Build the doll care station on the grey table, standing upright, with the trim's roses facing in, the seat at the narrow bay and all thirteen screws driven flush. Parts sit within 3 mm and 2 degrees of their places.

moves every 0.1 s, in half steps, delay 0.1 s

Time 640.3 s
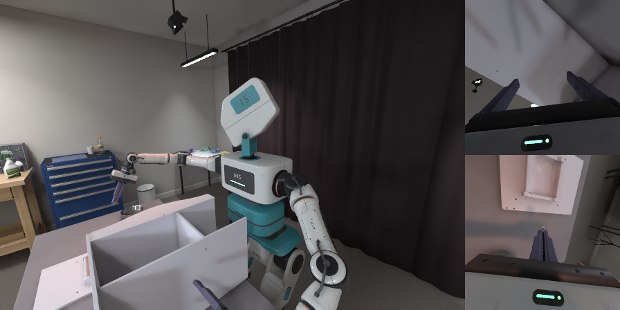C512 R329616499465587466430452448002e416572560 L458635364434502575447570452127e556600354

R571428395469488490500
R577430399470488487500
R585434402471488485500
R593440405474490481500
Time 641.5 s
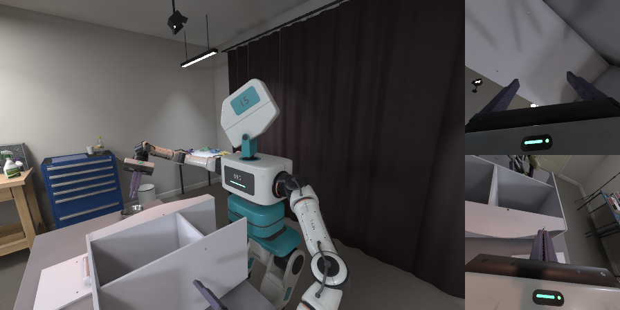C512 R397583439516562423412474460002e413570555 L458635364434502575447570452127e556601354

R586510467503504459500
R561510479504504470500
R531506490501502482500
R509502496
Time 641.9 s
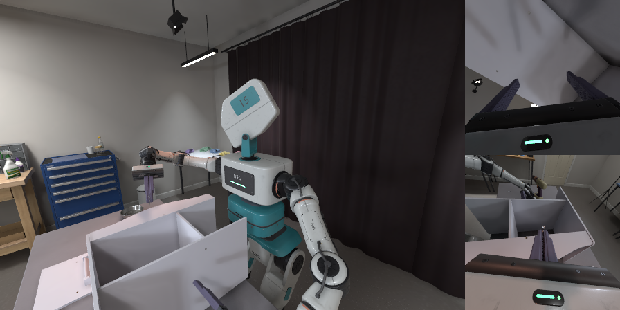C512 R414585432530557424407499463002e412571553 L458635364434502575447570452127e556601354

hold
hold
hold
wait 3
R518514505503500501500
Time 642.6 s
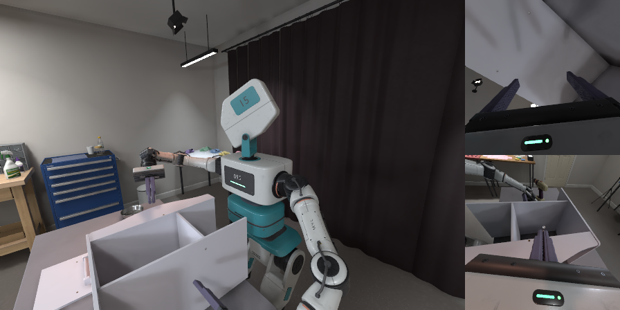C512 R414585432531556423407500463002e412571553 L458635364434502575447570452127e556601354

R535526510
R541530512
R538530511
R526530508
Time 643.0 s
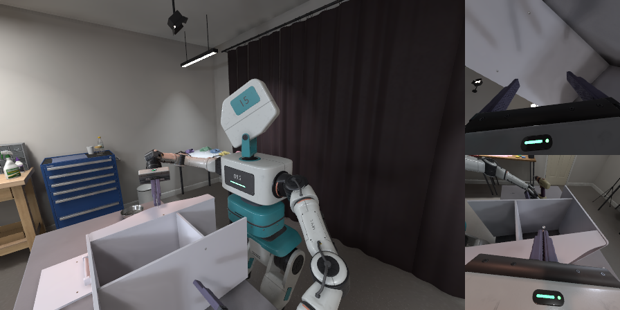C512 R421590434530557424407500463002e414572557 L458635364434502575447570452127e556601354

R512526503503500501500
R504522500
R502518499500500500500
R500516500
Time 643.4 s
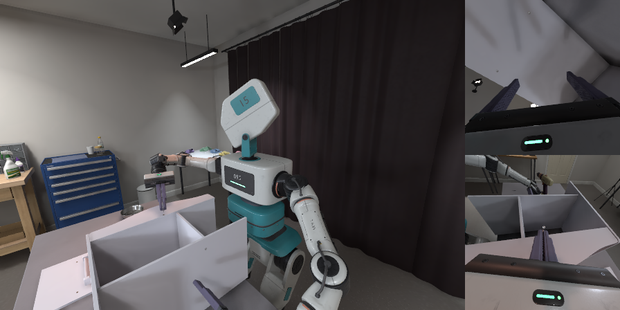C512 R424595435530558424407500463002e414573558 L458635364434502575447570452127e556601354

R498514501
R500510500
R500504500
hold
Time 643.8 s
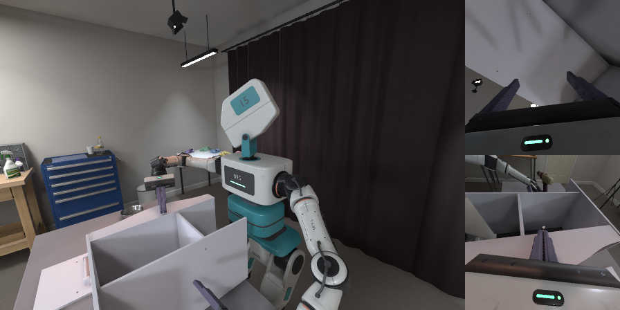C512 R424598435530558424407500463002e415574559 L458635364434502575447570452127e556601354

hold
R500500500500500500516
hold
hold
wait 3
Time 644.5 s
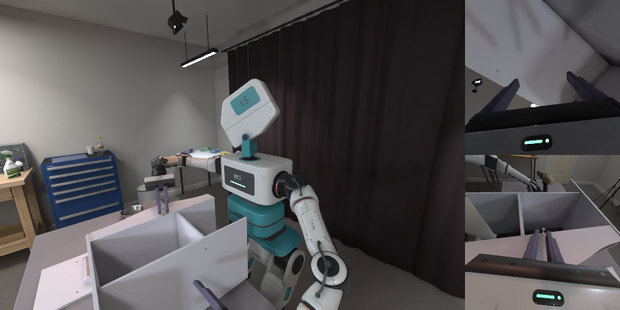C512 R424598435530558424407500463018e415574559 L458635364434502575447570452127e556601354

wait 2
E505500
E521500
E546499
E575499
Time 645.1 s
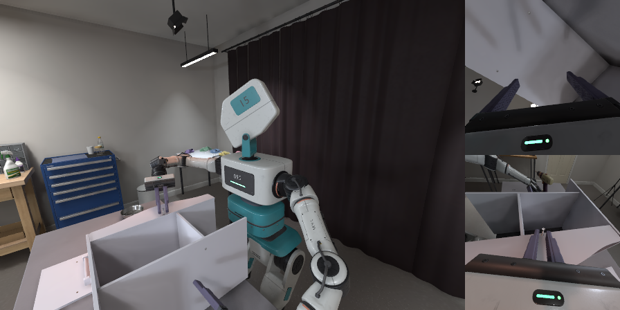C512 R424598435530558424407500463018e415574559 L458635364434502575447570452127e556601354

E603499
E628499
E647499
E660499
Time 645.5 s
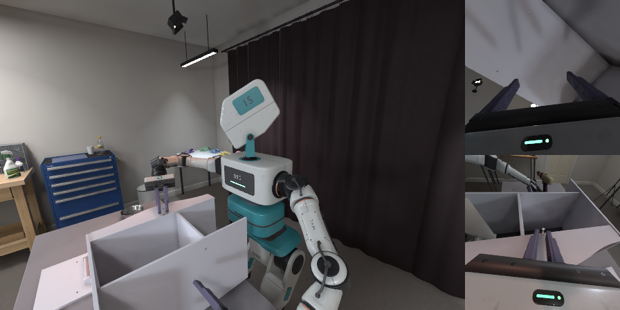C512 R424598435530558424407500463018e415574559 L458635364434502575447570452127e556601354

E666498
E666498
E659498
E646499
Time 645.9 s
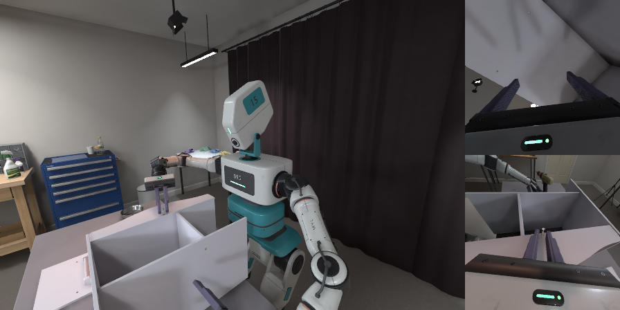C512 R424598435530558424407500463018e415574559 L458635364434502575447570452127e556601354

E626499
E602499
E573499
E542500
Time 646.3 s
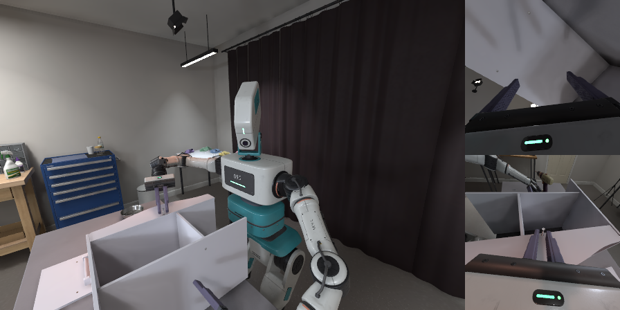C512 R424598435530558424407500463018e415574559 L458635364434502575447570452127e556601354

hold
hold
hold
hold
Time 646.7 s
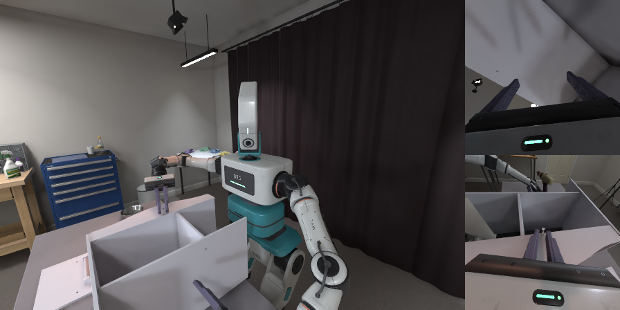C512 R424598435530558424407500463018e415574559 L458635364434502575447570452127e556601354

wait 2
R494484515 L512502496512494486462
R490466528e513486519 L523504491527488472500
R488462532 L532504486536482465500
R489468526 L534504481543476460500
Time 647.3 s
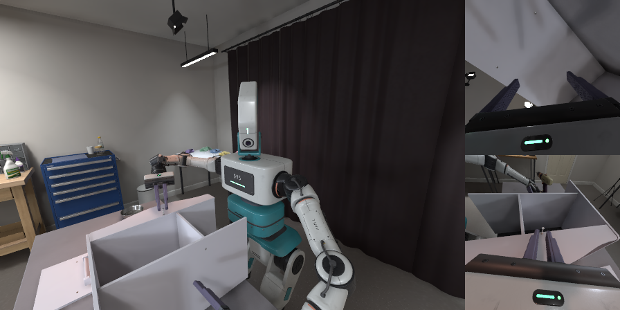C512 R422593438530558424407500463018e417572562 L461635363430501571460582459127e564598354

R494482515 L533506477547472461500
L533504475548470465500
L531506472548468467500
R500500500 L528506470549466471500
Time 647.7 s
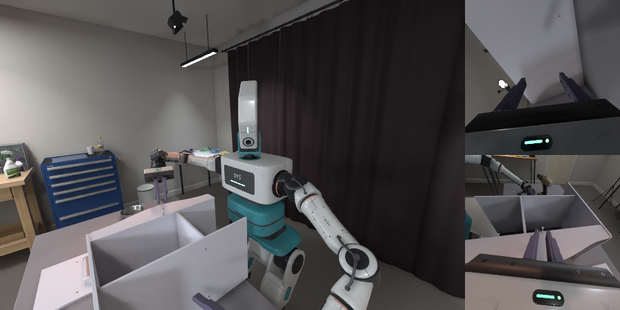C512 R421590441530558424407500463018e417572563 L467636359418501557489598483089e576595355

L526506468549464477500
L526508464552462479500
L525508462552460483500
L523508461551458489500
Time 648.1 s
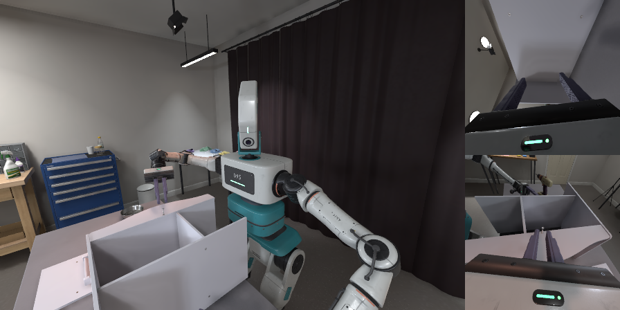C512 R421590441530558424407500463018e417572563 L473638351405501533508597521089e589590358

L523508459550458493500
L522508455550458497500
L522506453549456502500
L522508451549454506500
